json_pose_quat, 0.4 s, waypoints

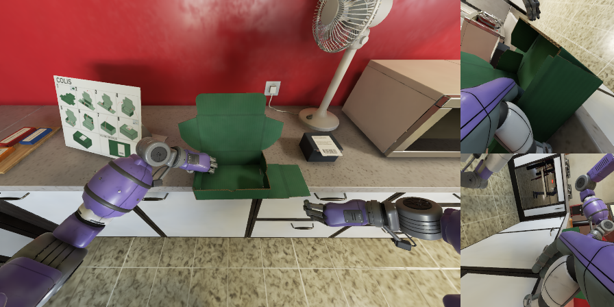R 356 -285 889, 65 20 -73, -26 96 3, 35, tips 15 21 124, 21 72 126, 4 72 125, -13 73 121. L 496 108 911, 43 4 -90, -5 100 2, 41, tips 15 -18 125, 21 -74 125, 4 -75 125, -13 -76 121. Base. Head 0 46. Camera 131 0 1386, 69 0 -72, 0 -100 0
{"right": {"position": [0.356, -0.285, 0.889], "rotation": [0.361, -0.117, 0.923, 0.061], "gripper": 0.035, "thumb": [0.015, 0.021, 0.124], "index": [0.021, 0.072, 0.126], "middle": [0.004, 0.072, 0.125], "ring": [-0.013, 0.073, 0.121]}, "left": {"position": [0.496, 0.108, 0.911], "rotation": [0.221, -0.021, 0.975, 0.014], "gripper": 0.041, "thumb": [0.015, -0.018, 0.125], "index": [0.021, -0.074, 0.125], "middle": [0.004, -0.075, 0.125], "ring": [-0.013, -0.076, 0.121]}, "base": [0.000, 0.000, 0.000], "head": [0.000, 0.805]}

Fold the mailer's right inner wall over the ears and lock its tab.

{"right": {"position": [0.367, -0.287, 0.837], "rotation": [0.388, -0.133, 0.910, 0.069], "index": [0.021, 0.071, 0.126], "middle": [0.004, 0.071, 0.125], "ring": [-0.013, 0.072, 0.121]}, "left": {"position": [0.494, 0.109, 0.897], "rotation": [0.215, -0.016, 0.976, 0.027], "gripper": 0.047, "thumb": [0.015, -0.018, 0.124], "index": [0.025, -0.086, 0.126], "ring": [-0.013, -0.075, 0.122]}}
